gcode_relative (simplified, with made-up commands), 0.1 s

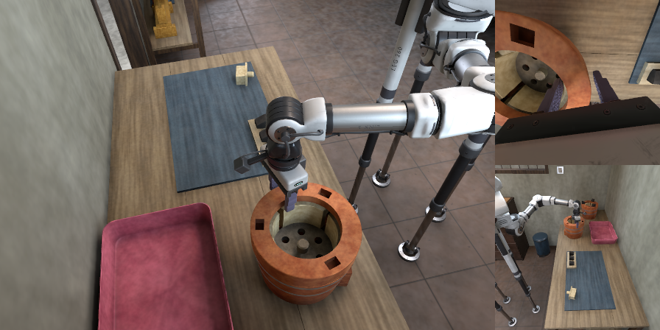R 802 -50 181, 0 0 -100, -29 -96 0, 54. Base. Camera 1158 250 834, -43 -49 -76, -71 70 -5

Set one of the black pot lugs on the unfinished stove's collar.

G91 G1 X0.0 Y0.0 Z8.9 A0.0 B0.0 C-0.5 S54.3
